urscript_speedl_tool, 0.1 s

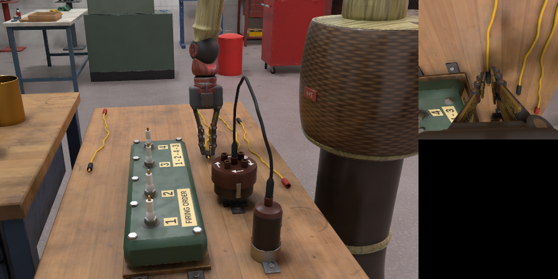R -5 479 1071, 3 98 -18, 99 -1 10, 12. Base. Camera 512, 0 39 92, 100 0 0

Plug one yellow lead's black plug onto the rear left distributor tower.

speedl(in_tool([-0.105, -0.009, -0.181, -0.23, -0.04, -0.08]), a=5)
rq_move(255)
set_base([0.000, 0.000, 0.00])
